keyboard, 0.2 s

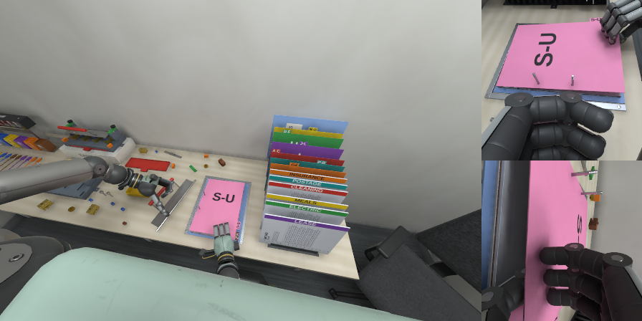R -85 743 240, -20 40 89, -10 -92 39, 0, tips 0 -23 145, 23 -10 127, 0 -9 127, -23 -9 127. L -291 643 348, 77 64 1, -10 13 -99, 54, tips 0 94 133, 23 22 98, 0 22 98, -23 22 98. Base. Head 10 50. Camera 797, 0 77 64, 100 0 0

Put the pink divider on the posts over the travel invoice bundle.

R> a1 s4 thumb 0 -1 0 index 0 1 0 middle 0 2 0 ring 0 1 0
